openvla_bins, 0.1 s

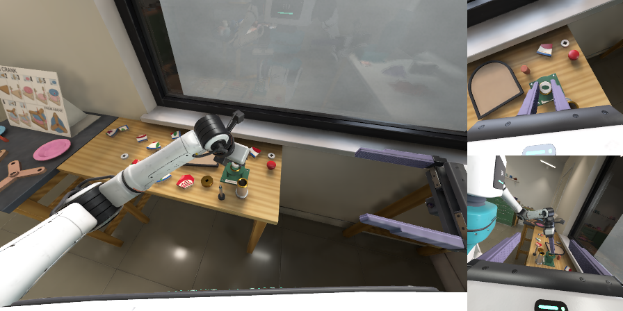R 258 53 301, -94 -20 26, 30 -83 47, 128. L 9 20 578, 22 27 94, 88 35 -31, 30. Base. Camera 1326, 0 -66 -75

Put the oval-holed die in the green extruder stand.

128 128 128 128 128 128 255 127 131 131 128 128 128 50 128 128 128
